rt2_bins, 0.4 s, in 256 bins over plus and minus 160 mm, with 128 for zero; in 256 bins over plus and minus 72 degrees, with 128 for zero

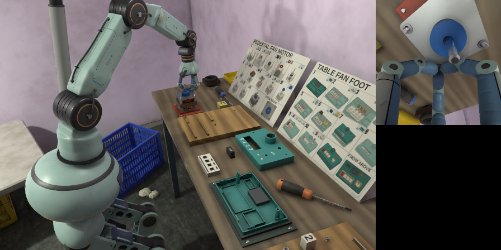R 444 312 82, 0 0 -100, -43 90 0, 6, tips 0 -10 133, 11 6 133, -8 5 133. Base. Camera 107 -934 633, 20 84 -50, 95 -29 -9

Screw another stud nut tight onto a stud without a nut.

0 128 127 128 128 128 76 250 128 126 129 130 129 129 125 129 130 128 128 128
